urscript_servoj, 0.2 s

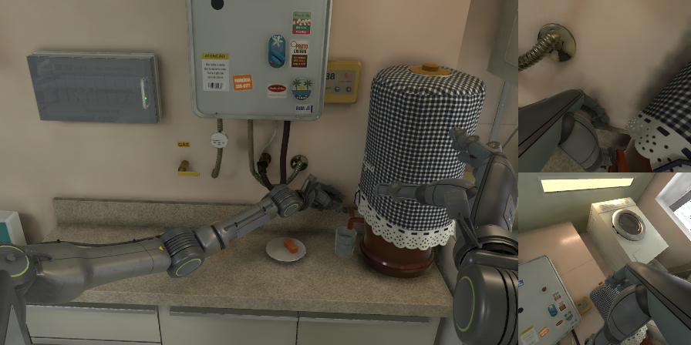R joints 74 29 92 73 -61 62, 709 -59 606, -2 99 -15, 91 8 40, 114, tips 18 -13 147, 25 124 148, 5 125 149, -15 125 145, -33 123 122. L joints 57 34 44 5 -38 96, 997 546 151, 86 -27 -44, -31 -95 0, 47, tips 14 -24 148, 28 -89 149, 7 -89 149, -12 -47 78, -25 -47 71. Torso joints 682. Camera 305 -470 854, 33 83 -44, 93 -36 1
servoj([1.2924, 0.5136, 1.6003, 1.2734, -1.0588, 1.0863]) # right
rq_move(0) # right
set_thumb([0.018, -0.013, 0.147]) # right
set_index([0.025, 0.124, 0.148]) # right
set_middle([0.005, 0.125, 0.149]) # right
set_ring([-0.015, 0.125, 0.145]) # right
set_little([-0.033, 0.123, 0.122]) # right
servoj([0.9883, 0.5901, 0.7755, 0.0817, -0.6626, 1.6782]) # left
rq_move(150) # left
set_thumb([0.014, -0.024, 0.148]) # left
set_index([0.028, -0.089, 0.149]) # left
set_middle([0.007, -0.089, 0.149]) # left
set_ring([-0.012, -0.047, 0.078]) # left
set_little([-0.025, -0.047, 0.071]) # left
set_torso([0.682])

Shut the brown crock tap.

servoj([1.2919, 0.5136, 1.5953, 1.2760, -1.0575, 1.0815]) # right
servoj([1.0075, 0.5760, 0.7388, 0.0359, -0.6458, 1.7149]) # left
rq_move(151) # left
set_thumb([0.023, -0.024, 0.148]) # left
set_index([0.028, -0.088, 0.149]) # left
